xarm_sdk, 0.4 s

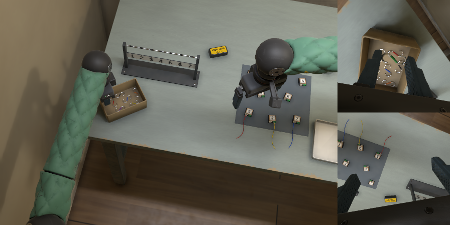R 600 -226 339, 0 0 -100, 0 100 0, 110. L 883 148 97, 0 0 -100, 100 4 0, 37. Camera 215 231 1393, 37 -18 -91, -39 -92 3
right.set_servo_cartesian([600.1, -226.2, 338.9, 180.0, -0.1, 180.0])
right.set_gripper_position(850)
left.set_servo_cartesian([882.5, 148.0, 96.5, -179.8, -0.2, 92.6])
left.set_gripper_position(283)

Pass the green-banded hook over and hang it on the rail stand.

right.set_servo_cartesian([603.5, -222.7, 336.0, 177.9, -0.6, 178.0])
right.set_gripper_position(541)
left.set_servo_cartesian([882.5, 146.9, 99.5, -180.6, 0.3, 92.1])
left.set_gripper_position(237)
